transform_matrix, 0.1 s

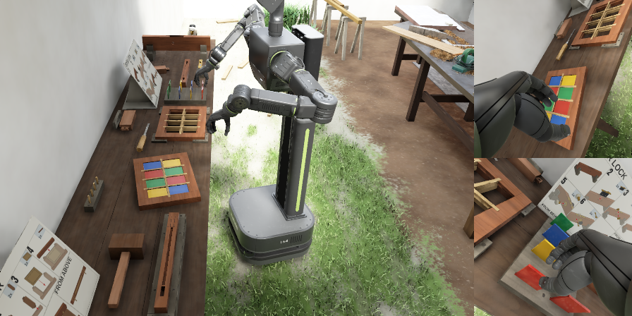R 293 -457 106, 0 0 -100, 96 -26 0, 20, tips 13 23 105, 18 56 105, 3 56 105, -11 57 102, -23 58 92. L 397 357 268, 0 0 -100, -70 72 0, 39, tips 13 -14 105, 17 -65 106, 3 -65 105, -11 -66 102, -23 -68 92. Base. Camera 747 1710 1076, -25 -79 -55, -96 28 2
right matrix: 0.263 0.965 0.003 0.293 0.965 -0.263 -0.004 -0.457 -0.003 0.004 -1.000 0.106; gripper: 0.020; thumb: 0.013 0.023 0.105; index: 0.018 0.056 0.105; middle: 0.003 0.056 0.105; ring: -0.011 0.057 0.102; little: -0.023 0.058 0.092
left matrix: -0.717 -0.697 0.001 0.397 -0.697 0.717 -0.003 0.357 0.001 -0.003 -1.000 0.268; gripper: 0.039; thumb: 0.013 -0.014 0.105; index: 0.017 -0.065 0.106; middle: 0.003 -0.065 0.105; ring: -0.011 -0.066 0.102; little: -0.023 -0.068 0.092
base: 0.000 0.000 0.000

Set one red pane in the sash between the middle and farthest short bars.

right matrix: 0.261 0.965 0.002 0.293 0.965 -0.261 -0.004 -0.458 -0.003 0.003 -1.000 0.085; gripper: 0.013; thumb: 0.014 0.031 0.103; index: 0.018 0.052 0.104; middle: 0.003 0.054 0.104; ring: -0.011 0.052 0.102; little: -0.023 0.054 0.092
left matrix: -0.717 -0.697 0.001 0.397 -0.697 0.717 -0.004 0.357 0.002 -0.003 -1.000 0.268; thumb: 0.013 -0.013 0.105; ring: -0.010 -0.066 0.102
